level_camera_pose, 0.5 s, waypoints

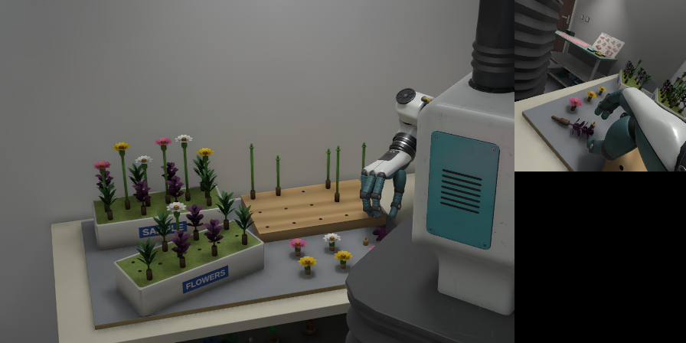R 248 917 1583, -12 89 -44, -76 -36 -54, 40, tips 15 19 124, 24 74 125, 6 75 125, -10 40 66, -21 39 60. Base. Camera 989, -1 46 89, 100 2 0
R562729646488589456424464446040t500500500i500500500m500500500r500500500l500500500 B500500500

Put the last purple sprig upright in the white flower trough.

R561738641489589455424464446040r500500499
